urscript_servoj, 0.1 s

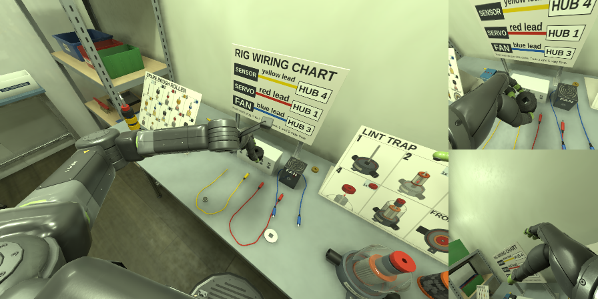R joints 153 25 145 128 112 96 85, 411 -299 437, 46 89 0, 82 -42 39, 96, tips 15 -12 123, 21 106 124, 4 106 125, -13 107 122, -28 104 102. L joints 67 36 -73 117 35 -77 103, 485 42 205, 14 -46 -87, -96 -28 -1, 31, tips 15 -14 125, 15 -76 125, 7 -45 63, -10 -42 56, -22 -42 51. Torso joints 387. Base. Head 17 46. Camera 69 23 631, 67 21 -72, 30 -95 0
servoj([2.6632, 0.4369, 2.5272, 2.2393, 1.9511, 1.6748, 1.4799]) # right
rq_move(0) # right
set_thumb([0.015, -0.012, 0.123]) # right
set_index([0.021, 0.106, 0.124]) # right
set_middle([0.004, 0.106, 0.125]) # right
set_ring([-0.013, 0.107, 0.122]) # right
set_little([-0.028, 0.104, 0.102]) # right
servoj([1.1696, 0.6351, -1.2731, 2.0496, 0.6086, -1.3511, 1.8063]) # left
rq_move(172) # left
set_thumb([0.015, -0.014, 0.125]) # left
set_index([0.015, -0.076, 0.125]) # left
set_middle([0.007, -0.045, 0.063]) # left
set_ring([-0.010, -0.042, 0.056]) # left
set_little([-0.022, -0.042, 0.051]) # left
set_torso([0.387])
set_base([0.000, 0.000, 0.0000])
set_head([0.3014, 0.7979])

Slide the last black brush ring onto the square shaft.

servoj([2.6637, 0.4363, 2.5273, 2.2403, 1.9518, 1.6744, 1.4793]) # right
servoj([1.1769, 0.7817, -1.2282, 2.0680, 0.6909, -1.2852, 1.7361]) # left
rq_move(213) # left
set_thumb([0.015, -0.027, 0.123]) # left
set_index([0.016, -0.063, 0.123]) # left
set_little([-0.021, -0.041, 0.051]) # left
set_base([0.000, 0.000, 0.0001])
